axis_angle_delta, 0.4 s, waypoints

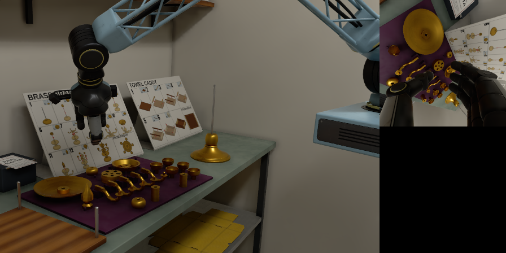R 660 571 202, 45 -34 -83, 76 -34 55, 37, tips 0 -34 176, 30 27 178, 0 27 178, -30 27 178. Camera -275 1194 476, 66 -72 -23, -73 -68 5

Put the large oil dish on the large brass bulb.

position: -0.3 9.1 -2.1; rotation: -0.06 -0.77 -0.64 10.6; gripper: 3.4; thumb: 0.0 0.5 0.0; index: 0.0 0.0 0.0; middle: 0.0 0.1 -0.1; ring: 0.0 0.0 0.0
